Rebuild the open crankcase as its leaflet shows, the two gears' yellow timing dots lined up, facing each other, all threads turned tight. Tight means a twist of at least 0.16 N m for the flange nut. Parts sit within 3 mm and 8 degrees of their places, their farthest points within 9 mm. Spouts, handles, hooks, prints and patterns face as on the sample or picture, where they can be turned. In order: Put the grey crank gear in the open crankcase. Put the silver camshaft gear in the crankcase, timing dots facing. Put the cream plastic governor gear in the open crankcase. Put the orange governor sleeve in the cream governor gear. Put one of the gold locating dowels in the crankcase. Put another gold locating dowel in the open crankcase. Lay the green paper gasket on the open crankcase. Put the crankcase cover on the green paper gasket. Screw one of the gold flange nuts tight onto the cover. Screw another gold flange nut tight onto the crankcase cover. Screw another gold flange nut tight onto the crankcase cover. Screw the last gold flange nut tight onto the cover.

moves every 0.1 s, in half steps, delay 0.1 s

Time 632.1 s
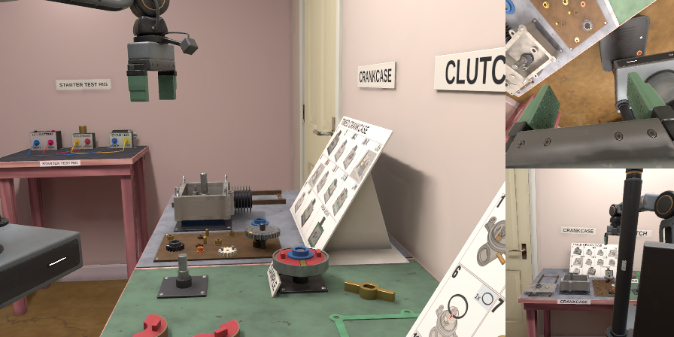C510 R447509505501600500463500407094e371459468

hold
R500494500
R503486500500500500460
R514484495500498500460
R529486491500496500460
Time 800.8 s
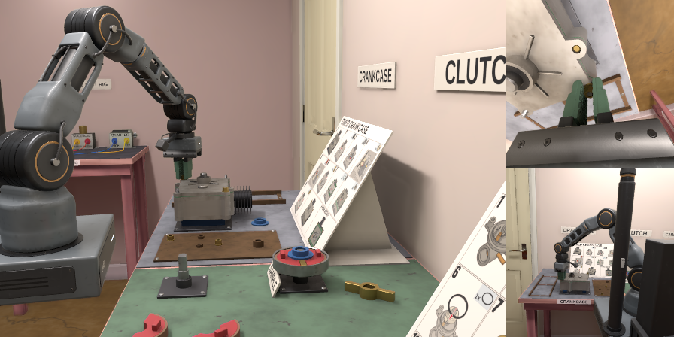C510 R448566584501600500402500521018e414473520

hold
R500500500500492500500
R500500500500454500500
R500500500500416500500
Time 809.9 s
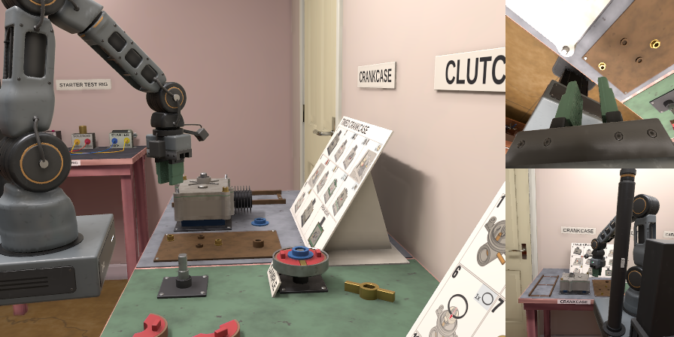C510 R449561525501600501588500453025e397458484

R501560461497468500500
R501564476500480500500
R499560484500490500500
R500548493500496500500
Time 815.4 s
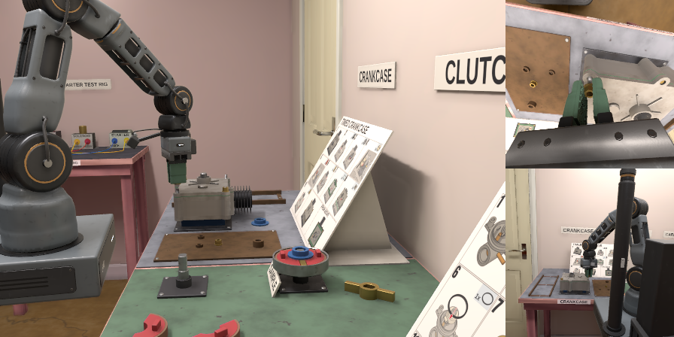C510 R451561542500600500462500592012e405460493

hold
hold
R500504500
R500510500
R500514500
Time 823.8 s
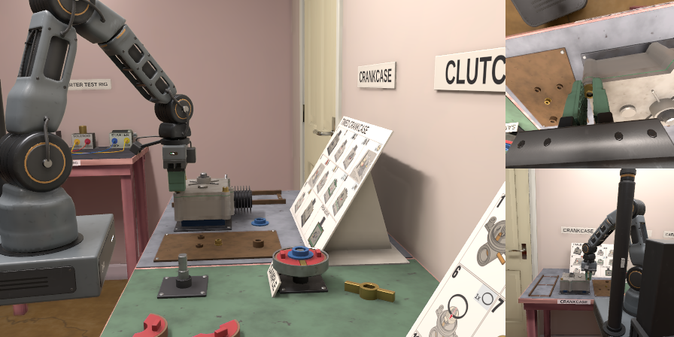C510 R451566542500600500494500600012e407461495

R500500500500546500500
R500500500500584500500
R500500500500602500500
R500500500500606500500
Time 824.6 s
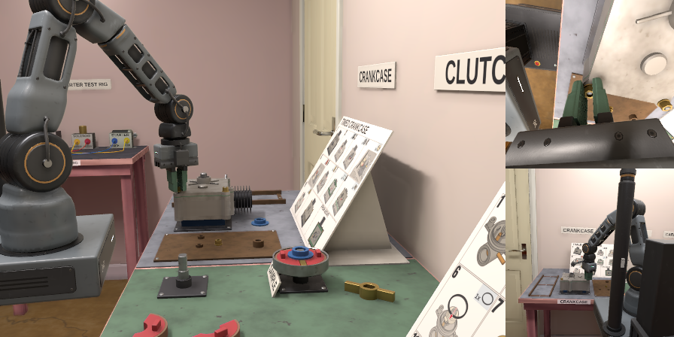C510 R451566542500600501598500519012e407461495

R500500500500606500500
R500500500500606500500
R500500500500606500500
R500500500500604500500
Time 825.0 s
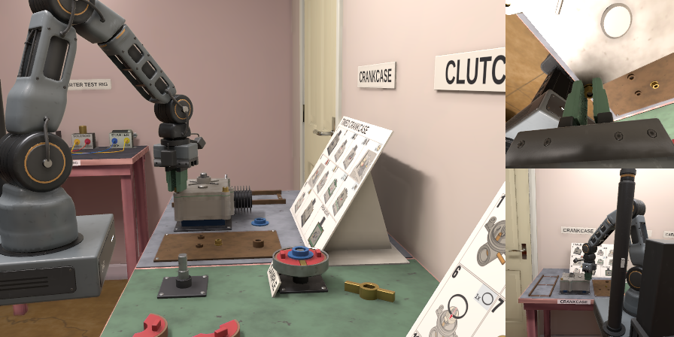C510 R451566542501600501587500450012e407461495

R500500500500604500500
R500500500499606502500
R500500500499606502500
R500500500500606500500
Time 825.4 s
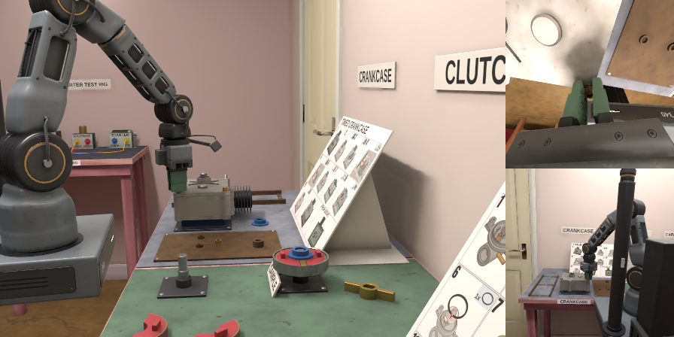C510 R451566542501600500515500401012e407461495

R500500500500606500500
R500500500500606500500
R500500500500606500500
R500500500500606500500
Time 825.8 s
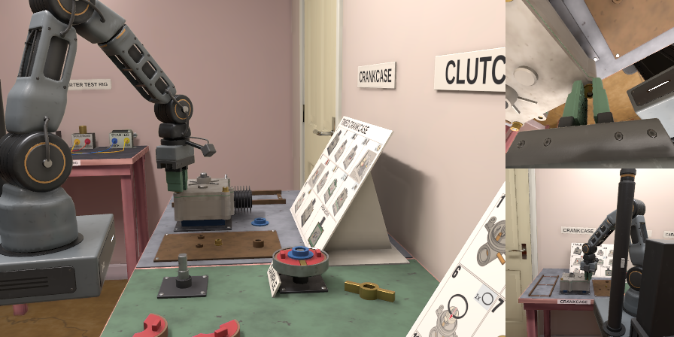C510 R451566542501600500447500415012e407461495

R500500500500606500500
R500500500500606500500
R500500500500606500500
R500500500500606500500
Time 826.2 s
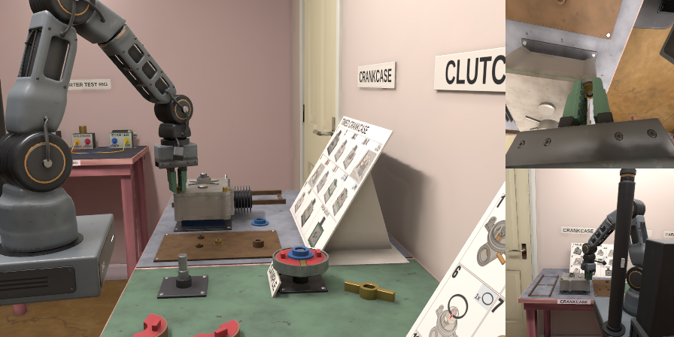C510 R451566542500600500401500489012e407461495

R500500500500604500500
R500500500500598500500
R500500500500562500500
R500500500500522500500
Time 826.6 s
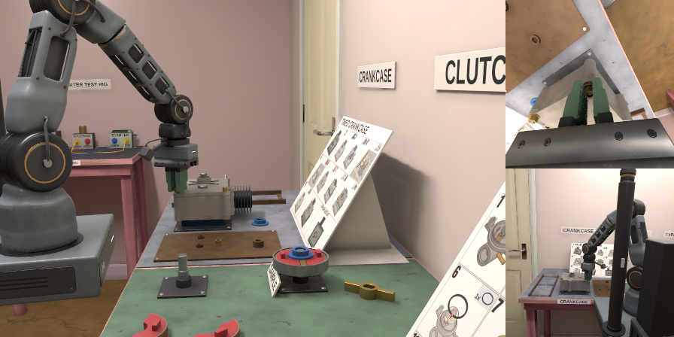C510 R451566542500600500410500544012e407461495

hold
hold
R500500500500500500510
R500500500500500500508
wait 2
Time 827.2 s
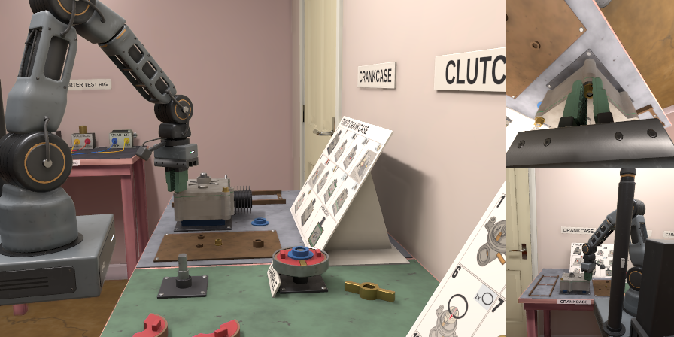C510 R451566542500600500411500545022e407461495

hold
hold
R500500500500476500500
R500500500500434500500
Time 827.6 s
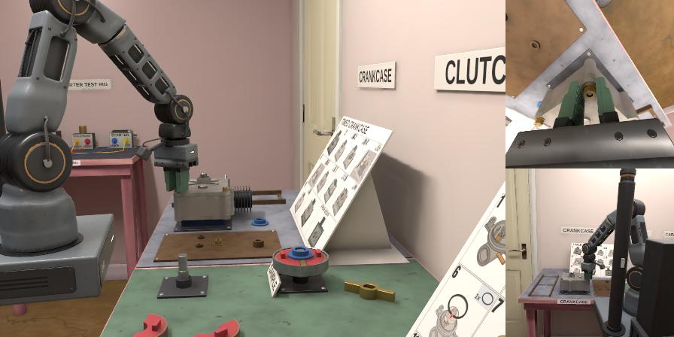C510 R451566542500600500408500538020e407461496

R500500500500404500500
R500500500500394500500
R500500500500394500500
R500500500500394500500
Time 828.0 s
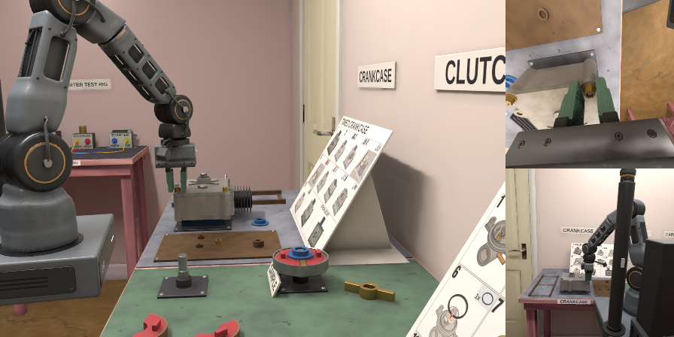C510 R451566542501600500407501464020e407461496

R500500500500394500500
R501500498500394500500
R501500498500394500500
R500498500500394500500
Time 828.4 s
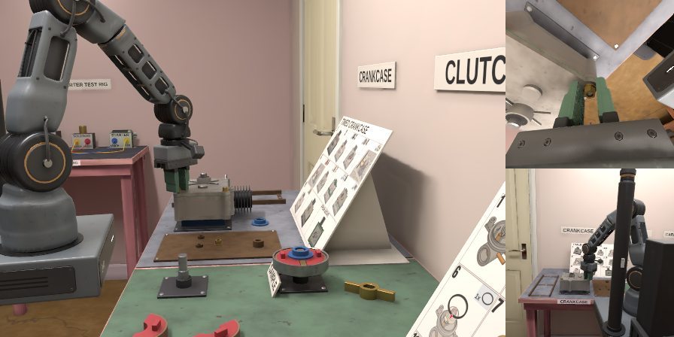C510 R451566542501600500462501408020e407461495

R500498500500396500500
R500500500500394500500
R500500500500394500500
R500500500499394502500
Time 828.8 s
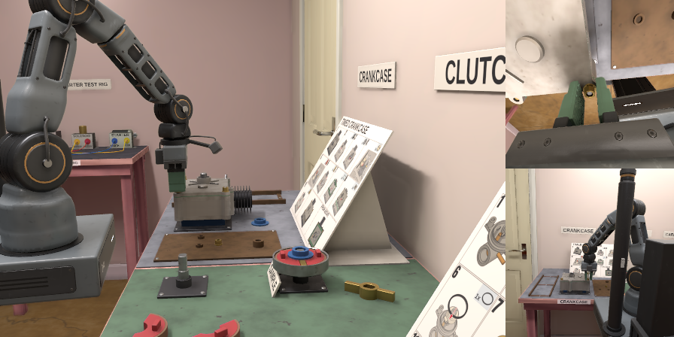C510 R451566542501600501540500408020e407461495

R500500500500394500500
R500500500500396500500
R498500499500396500500
R500500500500394500500
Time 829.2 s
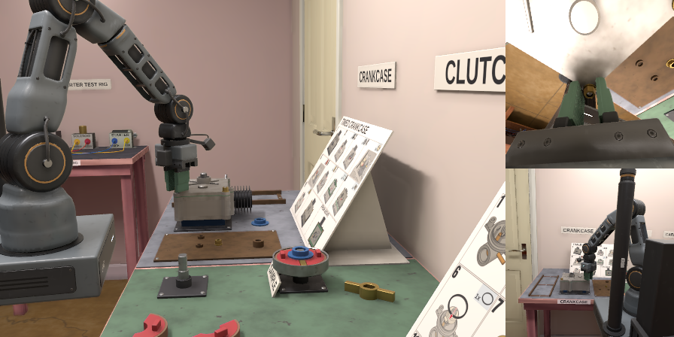C510 R451566542500600500590500456020e407461495

R500500500500394500500
R500500500500394500500
R500500500500394500500
R500500500500394500500
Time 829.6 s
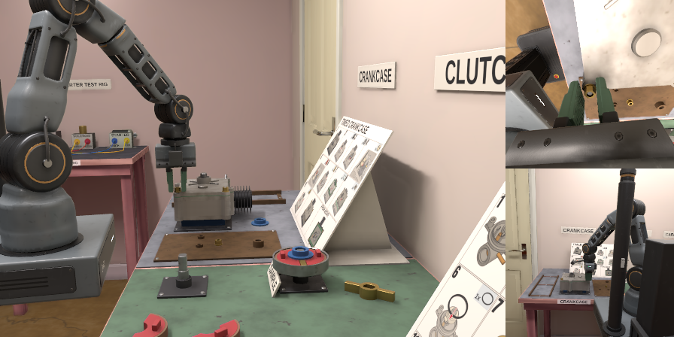C510 R451566542500600501594500534020e407461495

R500500500500394500500
R500500500500394500500
R500500500500394500500
R500500500500394500500
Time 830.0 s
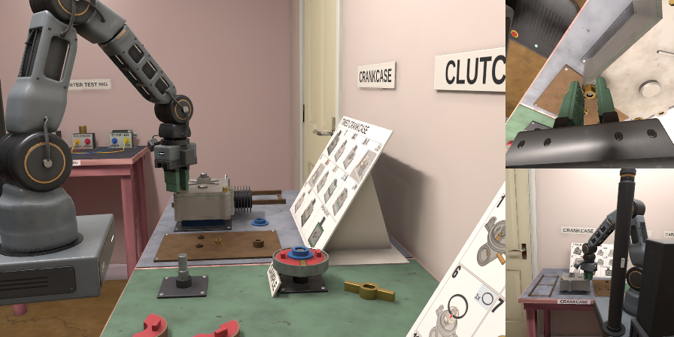C510 R451566542500600500531500595020e407461496

R501500498500418500500
R501500498500462500500
hold
hold
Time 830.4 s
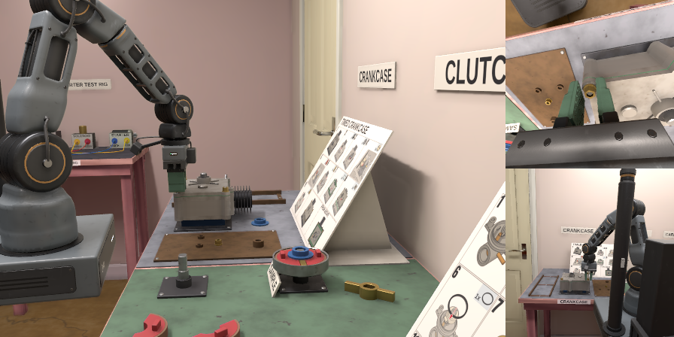C510 R451566542500600500494500600020e407461496

R500500500500500500487
hold
hold
hold
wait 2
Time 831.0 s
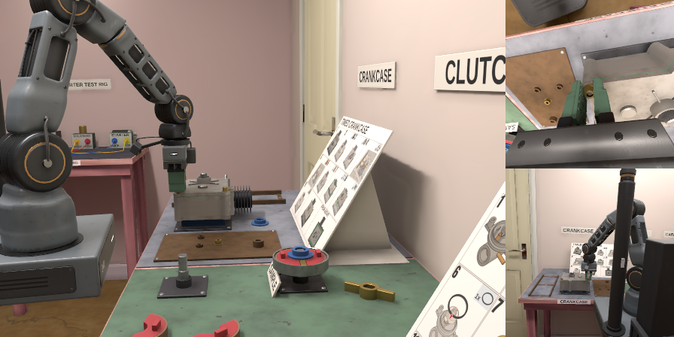C510 R451566542500600500494500600012e407461496

R500500500500524500500
R500500500500568500500
R500500500500596500500
R500500500500604500500
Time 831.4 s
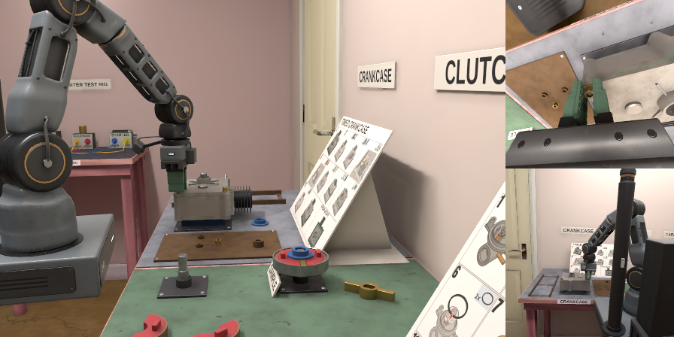C510 R451566542500600500536500593012e407461496

R500500500500606500500
R500500500500606500500
R500500500500606500500
R500500500500606500500
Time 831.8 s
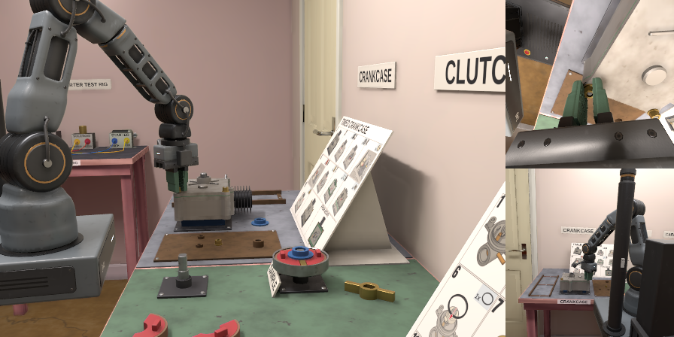C510 R451566542500600500593500538012e407461496

R500500500500604500500
R500500500500606500500
R500500500500608500500
R500500500500604500500
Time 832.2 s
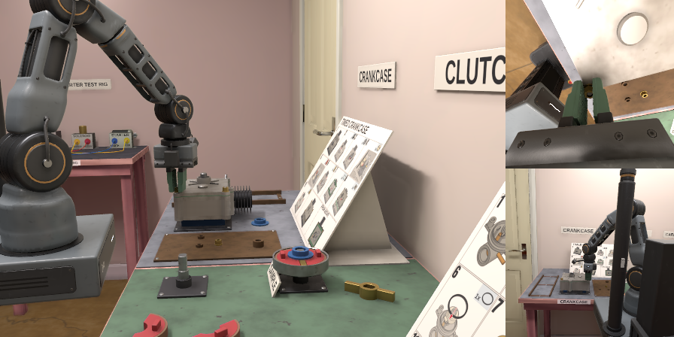C510 R451566542500600501591500460012e407461495

R500500500500604500500
R500500500500606500500
R500500500500606500500
R500500500500606500500
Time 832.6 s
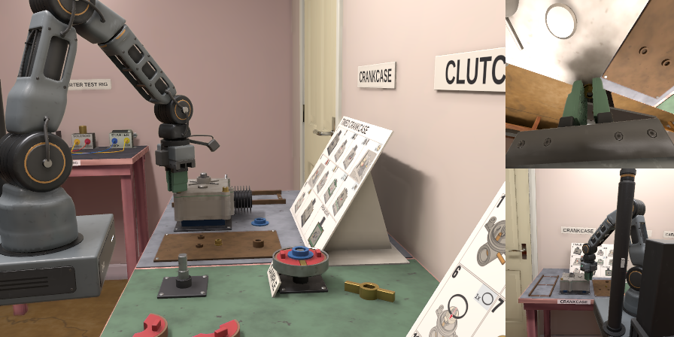C510 R451566542500600501544500410012e407461495

R500500500500604500500
R500500500500606500500
R500500500500606500500
R500500500500606500500
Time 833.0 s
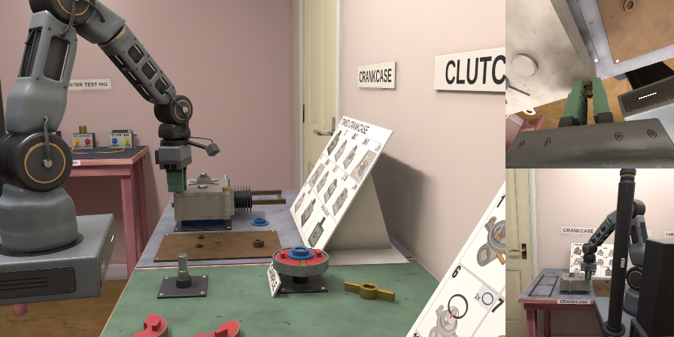C510 R451566542501600501456501410012e407461495

R500500500500606500500
R500500500500606500500
R500500500500606500500
R500500500500606500500
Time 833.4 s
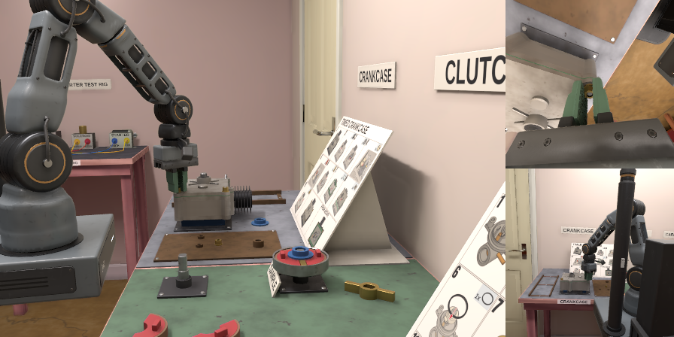C510 R451566542501600500405501470012e407461496

R500500500500604500500
R500500500500606500500
R500500500500582500500
R500500500500538500500
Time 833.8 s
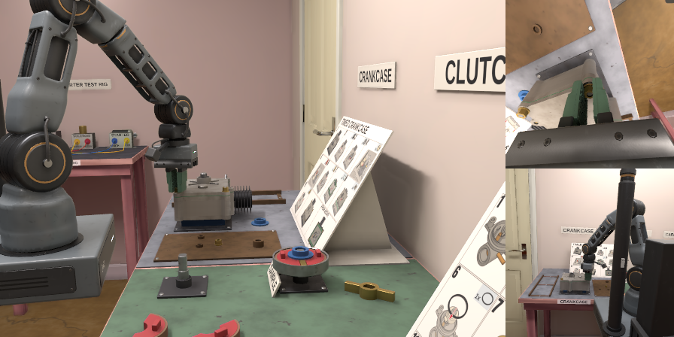C510 R451566542501600500409500541012e407461496

hold
hold
R500500500500500500510
R500500500500500500508
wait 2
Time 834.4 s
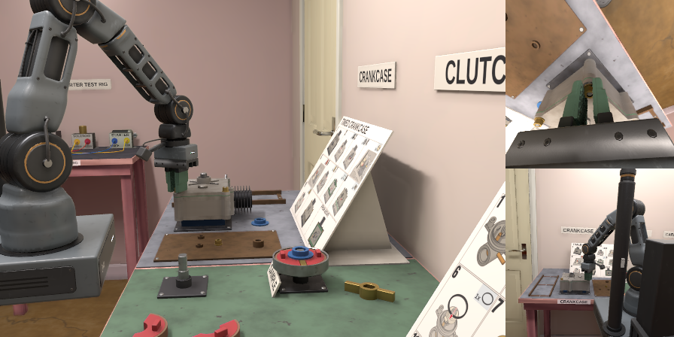C510 R451566542501600500411500545014e407461496

hold
hold
R500500500500494500500
R500500500500456500500
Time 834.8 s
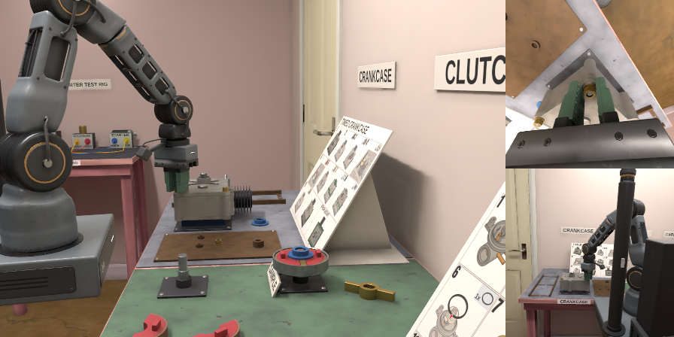C510 R451566542501600500410500543020e407461496

R500498500500416500500
R498498499500398500500
R500500497500394500500
R501500498500392500500
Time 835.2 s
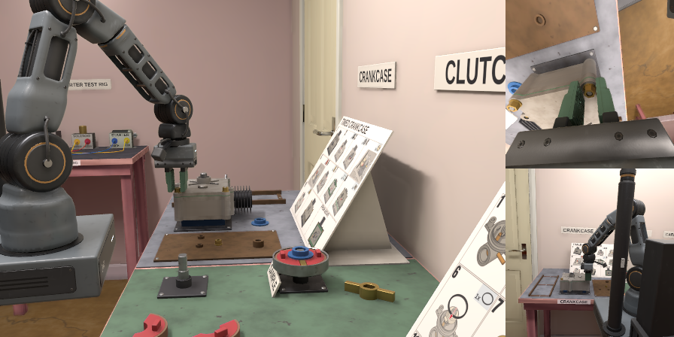C510 R450566542501600500403501474020e407461495

R502500501500394500500
R500500500500396500500
R500500500499394502500
R500500500499394502500
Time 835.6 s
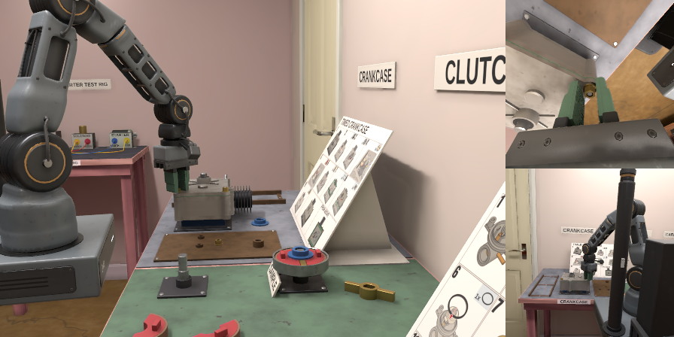C510 R451566542501600500444501417020e407461496

R500500500500394500500
R500500500500396500500
R500500500500396500500
R500500500500394500500
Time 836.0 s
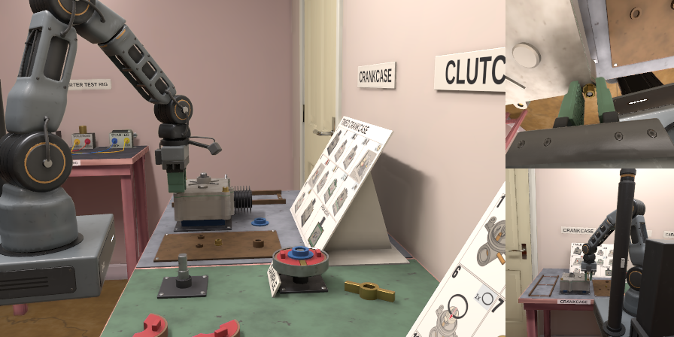C510 R451566542501600500521500402020e407461496

R500500500500394500500
R500500500500394500500
R500500500500396500500
R500500500500396500500
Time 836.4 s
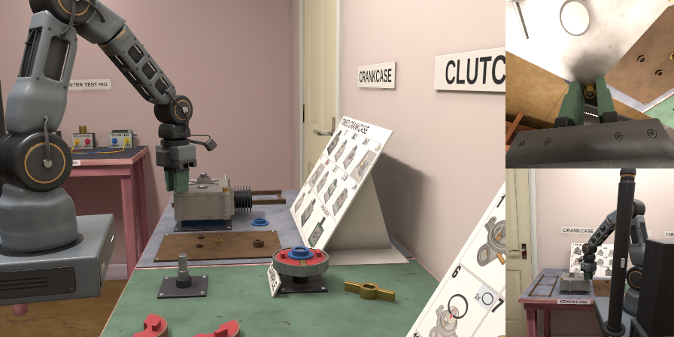C510 R451566542501600500585500447020e407461496

R500500500500394500500
R500500500500394500500
R501500498500394500500
R501500498500396500500
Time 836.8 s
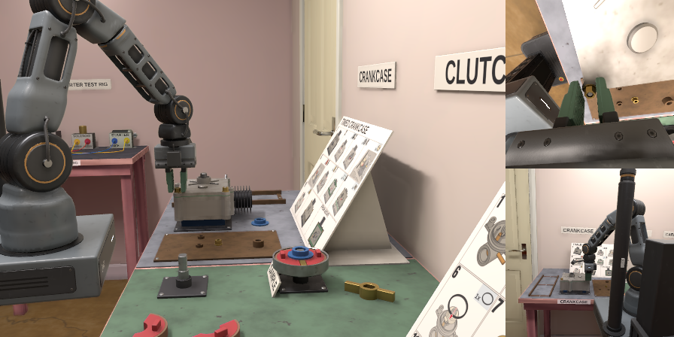C510 R451566542500600501597499525020e407461495

R500500500500396500500
R500500500500394500500
R500500500500394500500
R500500500500392500500
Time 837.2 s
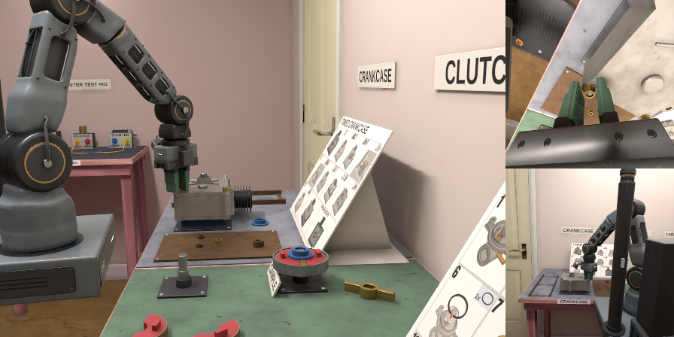C510 R451566542500600501550499587020e407461496

R500500500500402500500
R500500500500440500500
R500498500500478500500
hold
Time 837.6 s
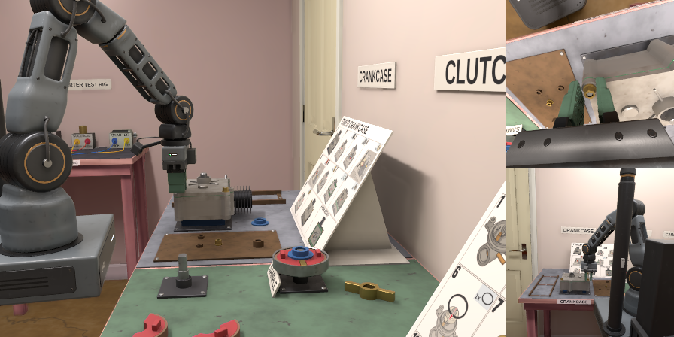C510 R451566542500600500494500600020e407461496

R500500500500500500487
hold
hold
hold
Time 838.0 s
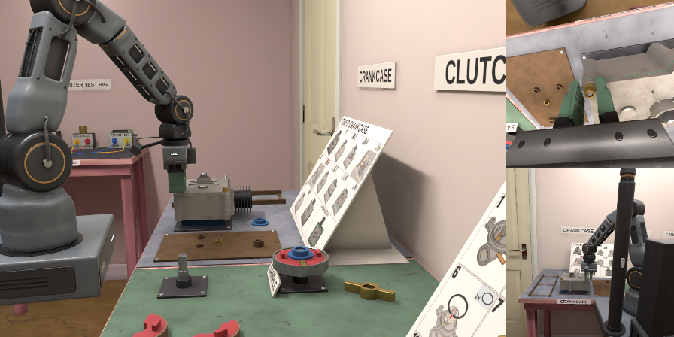C510 R451566542500600500494500600013e407461496

hold
hold
R500500500500508500500
R500500500500546500500
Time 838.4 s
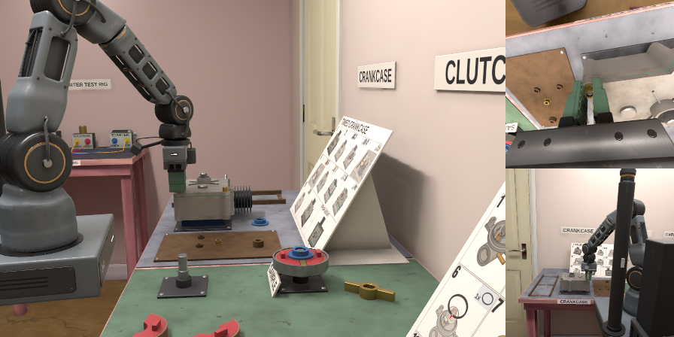C510 R451566542500600500496500600012e407461496

R500500500500586500500
R500500500500602500500
R500500500500604500500
R500500500500604500500
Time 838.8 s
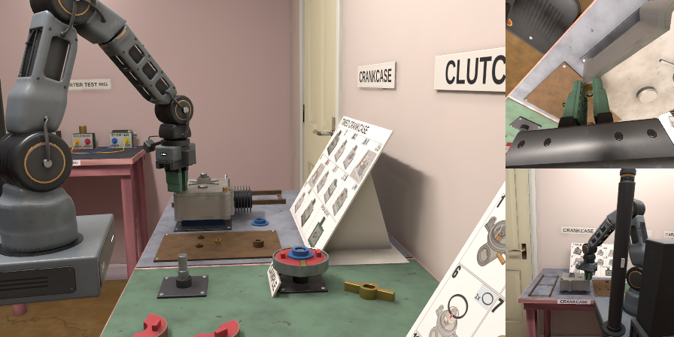C510 R451566542500600501562500578012e407461496

R500500500500606500500
R500500500500606500500
R500500500500604500500
R500500500500606500500
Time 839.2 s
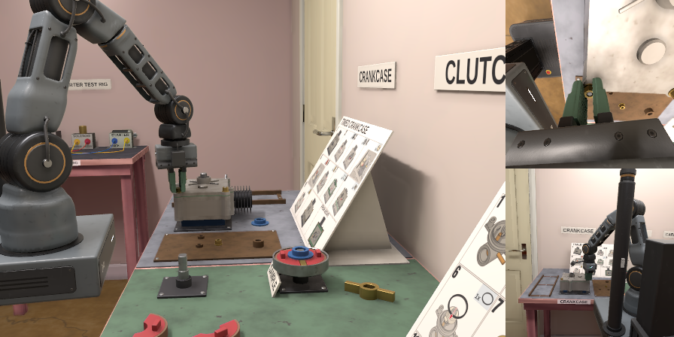C510 R451566542500600501600500509012e407461495

R500500500500606500500
R500500500500606500500
R500500500500606500500
R500500500500606500500
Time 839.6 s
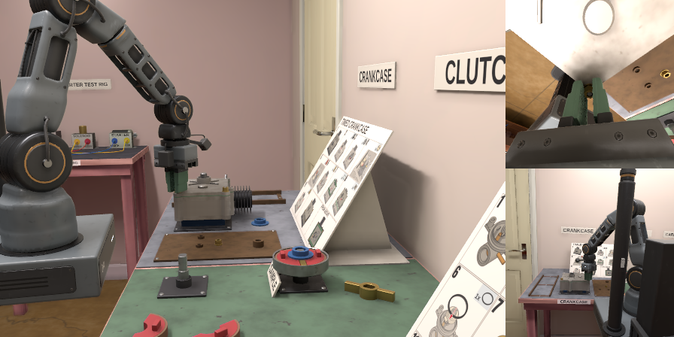C510 R451566542501600501569500427012e407461495

R500500500500604500500
R500500500500606500500
R500500500500606500500
R500500500500606500500
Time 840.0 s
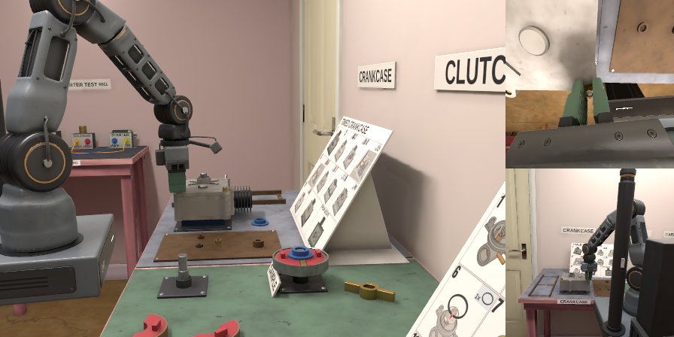C510 R451566542501600500505500400012e407461496

R500500500500606500500
R500500500500604500500
R500500500500606500500
R500500500500606500500
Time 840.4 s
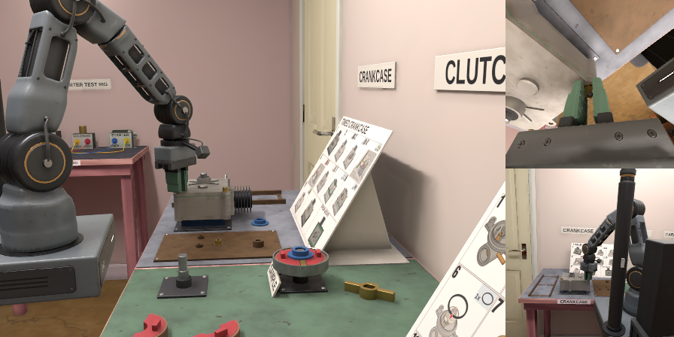C510 R451566542501600500432501427012e407461496

R500500500500606500500
R500500500500608500500
R500500500500608500500
R500500500500606500500
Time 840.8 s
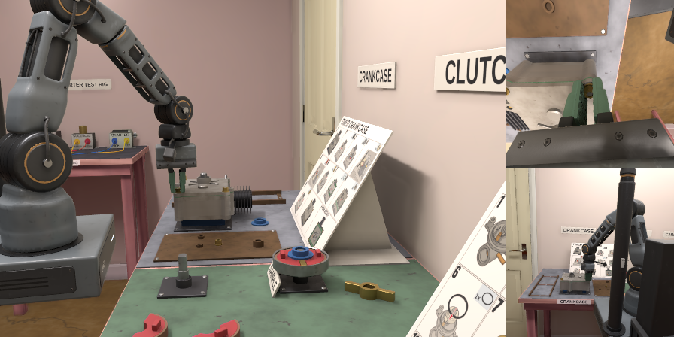C510 R451566542500600500400500509012e407461496

R500500500500598500500
R500500500500562500500
hold
hold
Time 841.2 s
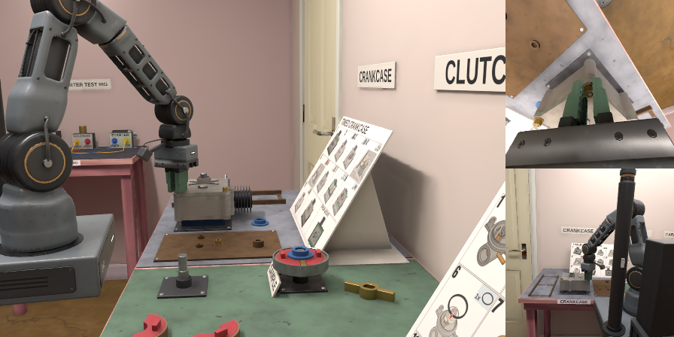C510 R451566542500600500411500545012e407461496

hold
R500500500500500500510
R500500500500500500508
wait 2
R498500499500476500500
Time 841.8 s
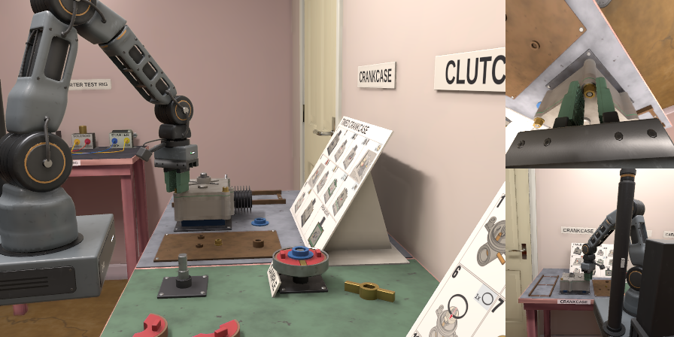C510 R451567542500600500411500545021e407461496

R498500499500434500500
R500500500500404500500
R501500498500396500500
R501500498500394500500
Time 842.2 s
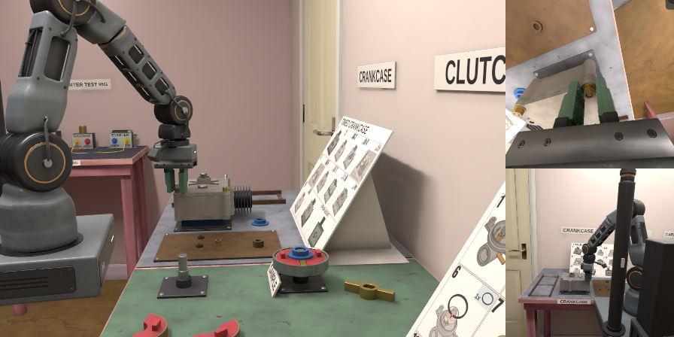C510 R451567542501600500401501483020e407461496

R500500500502394501500
R500500500502394501500
R500500500500394500500
R500498500500396500500
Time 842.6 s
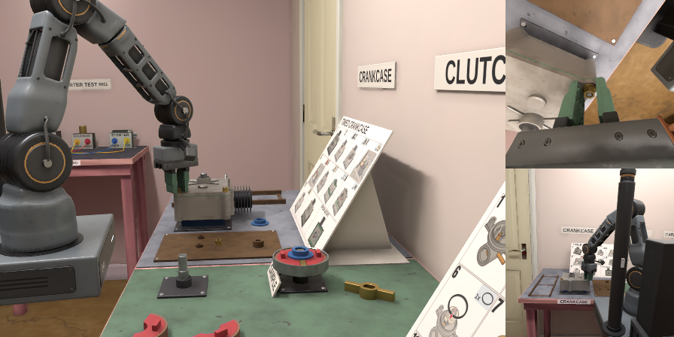C510 R451567542500600501436501423020e407461496

R500498500500396500500
R500500500500394500500
R500500500500394500500
R500500500500394500500
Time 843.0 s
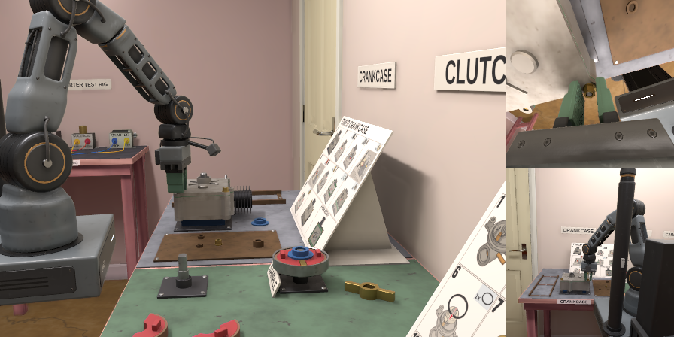C510 R450566542500600500511500401020e407461496

R500500500500394500500
R500500500500394500500
R500500500500394500500
R500500500500394500500
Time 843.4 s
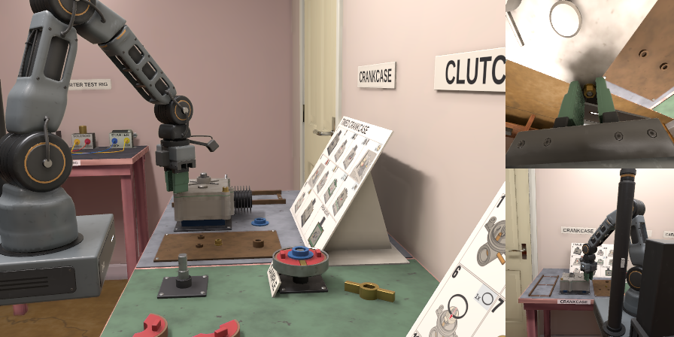C510 R451566542500600500579500439020e407461496

R500500500500394500500
R500500500500394500500
R500500500500394500500
R500500500500394500500
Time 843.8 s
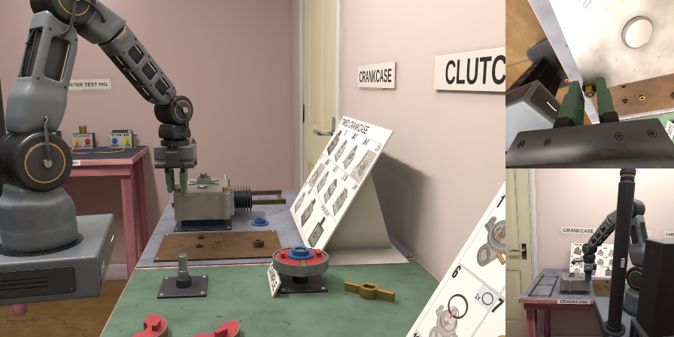C510 R451566542500600500599500515020e407461496

R500500500500394500500
R501500498500396500500
R501500498500396500500
R500500500500394500500
